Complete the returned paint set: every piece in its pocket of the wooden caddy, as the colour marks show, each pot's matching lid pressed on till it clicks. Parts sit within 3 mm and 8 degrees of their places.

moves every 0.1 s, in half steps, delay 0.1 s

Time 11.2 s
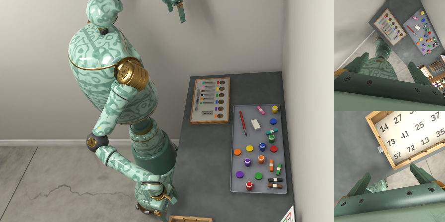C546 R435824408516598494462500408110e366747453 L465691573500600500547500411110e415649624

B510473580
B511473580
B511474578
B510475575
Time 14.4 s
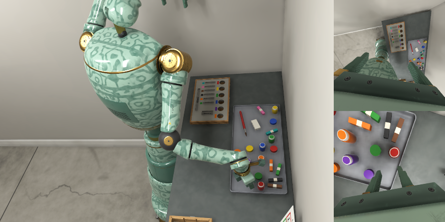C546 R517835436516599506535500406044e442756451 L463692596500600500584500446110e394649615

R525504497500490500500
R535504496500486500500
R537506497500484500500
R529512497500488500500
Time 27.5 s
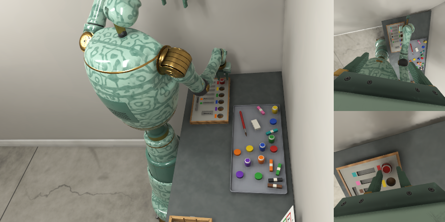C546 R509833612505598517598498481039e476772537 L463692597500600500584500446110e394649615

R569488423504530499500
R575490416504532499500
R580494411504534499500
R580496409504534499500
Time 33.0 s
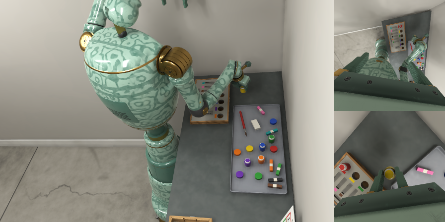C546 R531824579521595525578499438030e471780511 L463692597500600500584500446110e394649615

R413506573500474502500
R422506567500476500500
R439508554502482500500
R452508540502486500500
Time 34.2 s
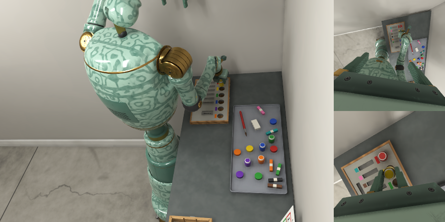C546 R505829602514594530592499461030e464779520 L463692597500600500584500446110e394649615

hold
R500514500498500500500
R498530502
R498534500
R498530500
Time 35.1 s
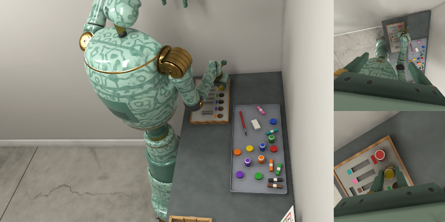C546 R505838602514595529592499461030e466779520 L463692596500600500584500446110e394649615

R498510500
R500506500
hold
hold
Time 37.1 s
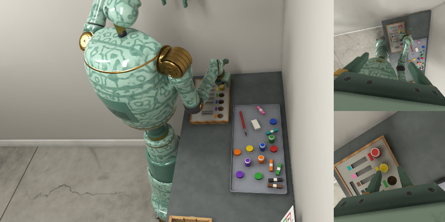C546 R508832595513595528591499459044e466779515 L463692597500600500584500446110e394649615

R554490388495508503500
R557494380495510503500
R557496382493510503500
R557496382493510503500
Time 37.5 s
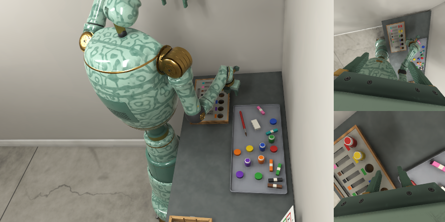C546 R519829572513596525589500453044e467780500 L463692597500600500584500446110e394649615

R557498382496510501500
R555500382496508501500
R555500382495508503500
R556502384495510503500
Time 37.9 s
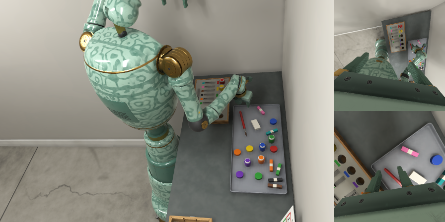C546 R531829547513597521585500448044e471777485 L463692597500600500584500446110e394649615

R557504382495510503500e518480446
R554504384495510503500e517480452
R554504384496510501500e521476455
R551506391496508501500e521476461
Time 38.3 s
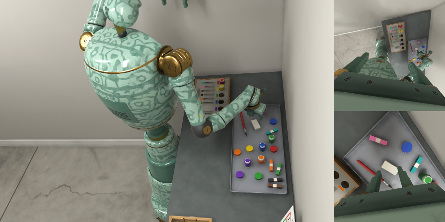C546 R543830523512598517581501442044e475773474 L463692596500600500584500446110e394649615

R544508405496506501500e522480471
R537508423496506501500
R527508442496506501500
R517508463
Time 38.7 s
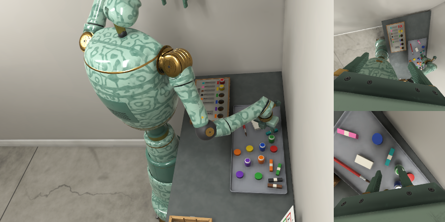C546 R552831505511598515579500438044e479768467 L463692596500600500584500446110e394649615

R510508478
R504508491
R500508498
R498506500
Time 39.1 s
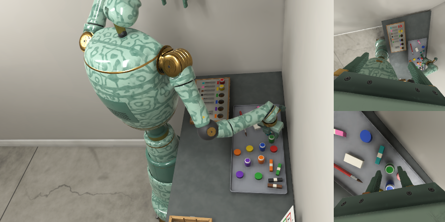C546 R555833497511599513577500437044e481767466 L463692596500600500584500446110e394649615

hold
hold
hold
hold
R500510502
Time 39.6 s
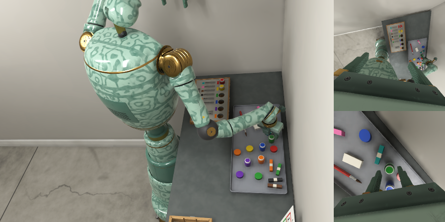C546 R555834497511599513577500437044e481768466 L463692596500600500584500446110e394649615

R502522502
R500528502
R500526502
R500520500
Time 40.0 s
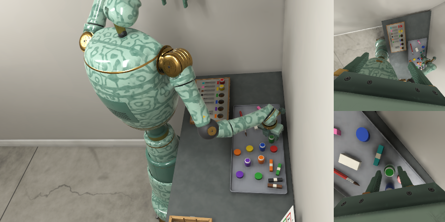C546 R555838498511599513577500437044e481768468 L463692596500600500584500446110e394649615

R500514500
hold
R500502500
hold
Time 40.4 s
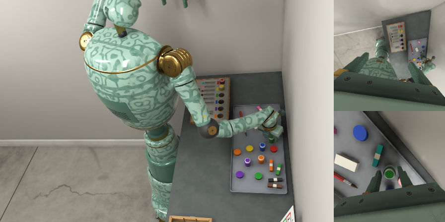C546 R555841498511599513577500437044e482769469 L463692596500600500584500446110e394649615

R500500500500500500478
hold
hold
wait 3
R498488498
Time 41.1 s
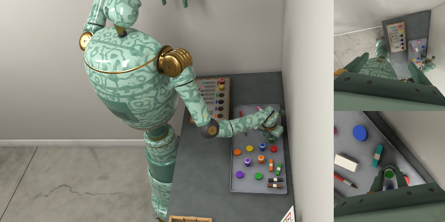C546 R555842498511599513577500437030e482769469 L463692596500600500584500446110e394649615

R498474500
R500456500
R499444504e496494487
R491448517500498500500
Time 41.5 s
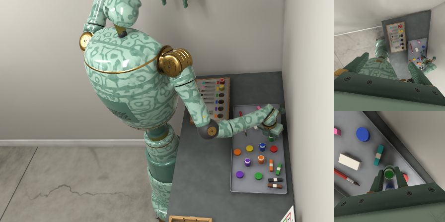C546 R555838498511599513577500437030e481768467 L463692596500600500584500446110e394649615

R477462534500494500500
R464472560500490502500
R454478581502486502500
R445484600502482500500e487518528
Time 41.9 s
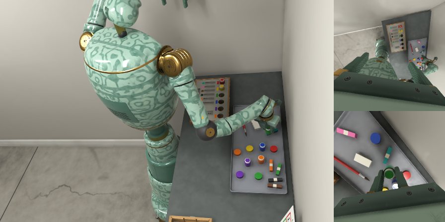C546 R551828505511599513580499440030e479768466 L463692596500600500584500446110e394649615

R437488610500480500500e485522538
R432490615500480500500e490524545
R431494617502480500500e493524550
R434496616502480502500e494524556
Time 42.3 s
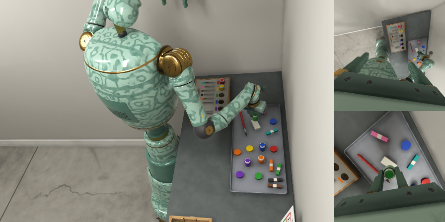C546 R538825527509599514587499451030e476772473 L463692596500600500584500446110e394649615

R434498616500480502500e494522564
R434500616500480500500e493520568
R434502616500480500500e491518572
R432504613502480500500e490516575
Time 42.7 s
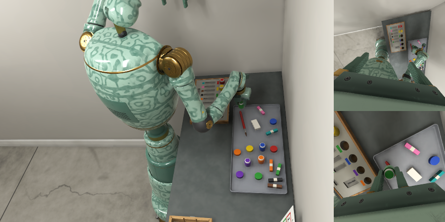C546 R524825551507599515593499464030e475777486 L463691596500600500584500446110e394649615

R434504612502480500500
R440504605500482500500
R446506594500484500500
R456508573502488500500
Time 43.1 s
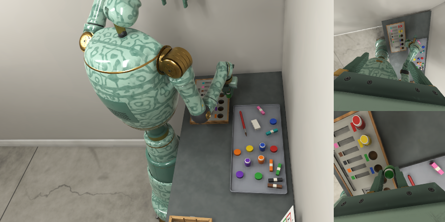C546 R511826575505599516597499478030e473779503 L463692596500600500584500446110e394649615

R465508555502490500500
R479508535502494500500
R488508518500496500500
R495508507
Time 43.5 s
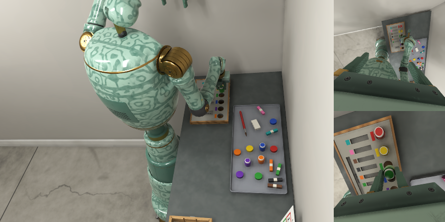C546 R504828587503599516599499485030e472779511 L463692597500600500584500446110e394649615

R498508502
R500506500
hold
hold
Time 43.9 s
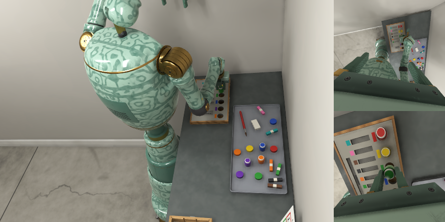C546 R503830588503599516599499486030e473779512 L463692597500600500584500446110e394649615

hold
hold
R498514500
R496530499502500502500
R496534499
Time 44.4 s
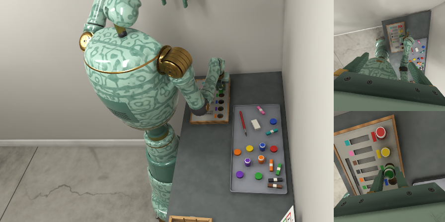C546 R503831588503599516599499486030e473779512 L463692597500600500584500446110e394649615

R498530500
R498524500
R500518498
R500516498
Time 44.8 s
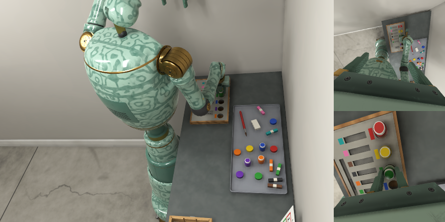C546 R502838588502599517599500486030e474779512 L463692597500600500584500446110e394649615

R500514500
R500510500
R500506500
hold
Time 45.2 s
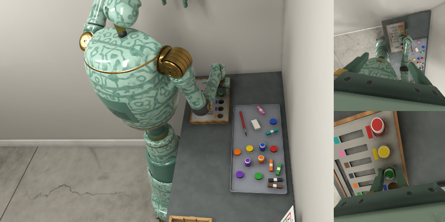C546 R503841588502599517599500486030e474779512 L463692597500600500584500446110e394649615

R498500500
hold
hold
R500500500500500500510
R500500500500500500509
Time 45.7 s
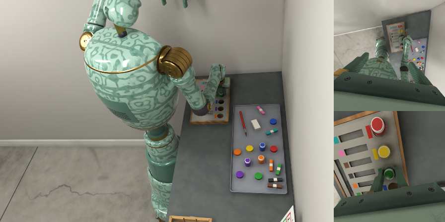C546 R502841588502599517599500486030e474779512 L463692597500600500584500446110e394649615

hold
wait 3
R500492500
R500486500
R498476500
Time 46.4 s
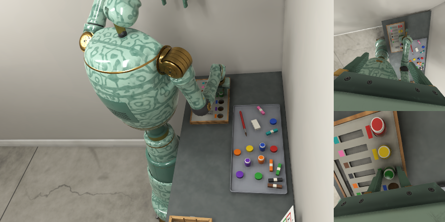C546 R502841588502599517599500486039e474779512 L463692597500600500584500446110e394649615

R501470496
R505468483
R513472464498500500505
R523478441496500499500
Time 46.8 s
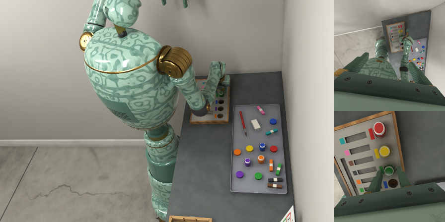C546 R503835587502599517599500486039e474779510 L463692597500600500584500446110e394649615

R531484420496500501500
R536486403496500501500
R541490392494502501500
R543492388494502501500
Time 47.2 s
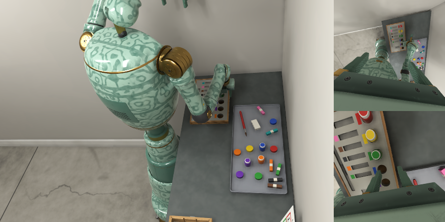C546 R509831571502599514599500486044e475779498 L463692597500600500584500446110e394649615

R544494386494500501500
R544496386494500501500
R544498386494502501500
R544500386494502501500e505470428
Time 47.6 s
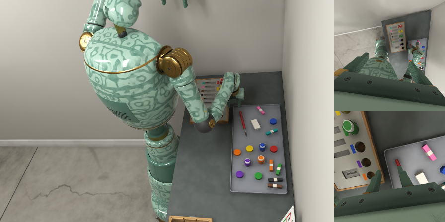C546 R518830548502599510599500485044e477775481 L463692596500600500584500446110e394649615

R544502386494500501500e502468433
R544502386494500501500e502466437
R544502386494502501500
R542504386494502501500
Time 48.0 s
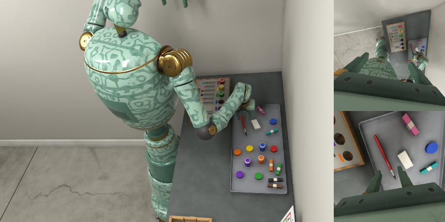C546 R526830527501600507599500485044e478768466 L463691596500600500584500446110e394649615

R541506388494500501500
R540506398494500499500e500474465
R536506407494502499500e499480475
R528508428
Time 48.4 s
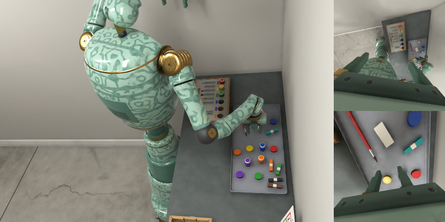C546 R536831500500600503599500484044e479761456 L463692596500600500584500446110e394649615

R520508445
R513510464498500500500
R506510479
R503508493498500500500
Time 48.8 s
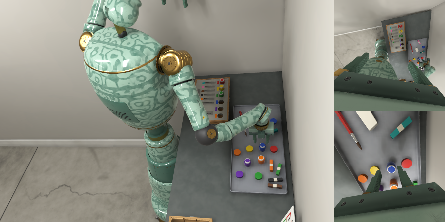C546 R541833488500600501599500483044e480758453 L463692596500600500584500446110e394649615

R500508498
hold
hold
hold
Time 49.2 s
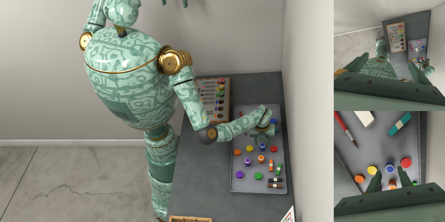C546 R542835487500600500599500483044e480759454 L463692596500600500584500446110e394649615

hold
hold
R500510500
R502522498
R502528498
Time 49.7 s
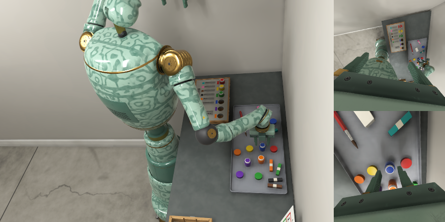C546 R542835487500600500599500483044e480759454 L463692596500600500584500446110e394649615

R502526500
R500520500
R500514500
R500506500
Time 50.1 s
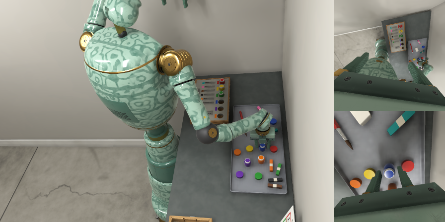C546 R542841487500600500599500483044e481761456 L463692596500600500584500446110e394649615

R500502500
hold
R498500500500500500478
hold
hold
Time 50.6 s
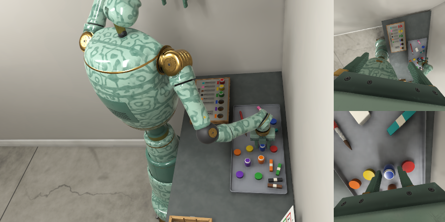C546 R542842487500600500599500483036e481761457 L463692596500600500584500446110e394649615

hold
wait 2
R500488500
R500474500
R500456500
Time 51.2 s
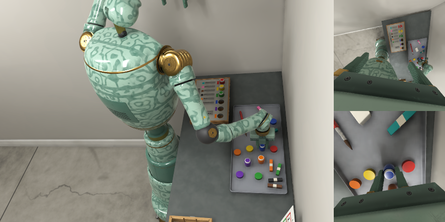C546 R542841487500600500599500483030e480761456 L463692596500600500584500446110e394649615

R500444502e497484481
R493450517
R483462536500502500500
R471472558500506500500
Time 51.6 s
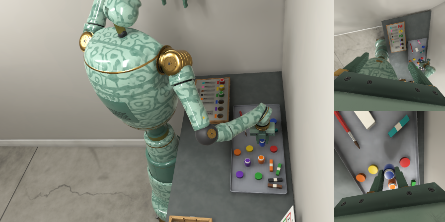C546 R541831488500600500599500483030e480758453 L463691596500600500584500446110e394649615

R463480577500506502500
R456484595500506502500e503526529
R450488607502508500500e501534541
R446492612502510500500e501536549
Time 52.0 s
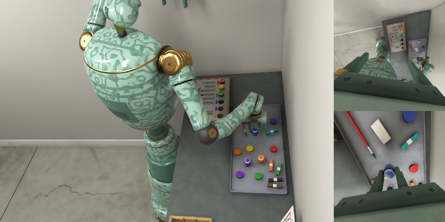C546 R536827500500600499598499480030e480760456 L463692596500600500584500446110e394649615

R446494612500508502500e503538558
R447496610500508502500e500540567
R447498610502508500500e495540572
R446500612502508500500e491540580
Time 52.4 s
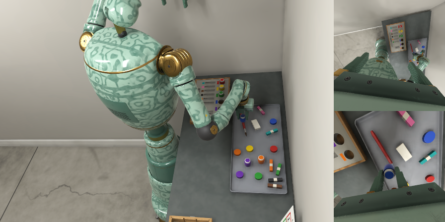C546 R523825527500600499596500473030e480769468 L463692596500600500584500446110e394649615

R446502612500510500500e488538587
R446502612500510500500e483532592
R449504609500508500500e481526592
R453506601502506500500
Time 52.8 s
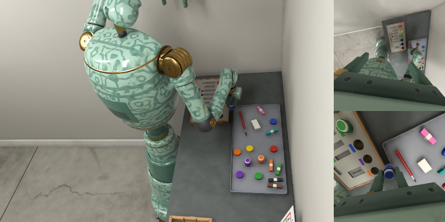C546 R513826547501600500594499467030e477776486 L463691596500600500584500446110e394649615

R457506590502506500500
R464506571502506500500
R474508552
R483510536500502500500
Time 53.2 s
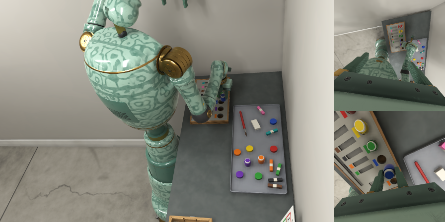C546 R503827569501600500592499462030e474779502 L463692597500600500584500446110e394649615

R490510521500502500500
R495508507
R498508500
hold
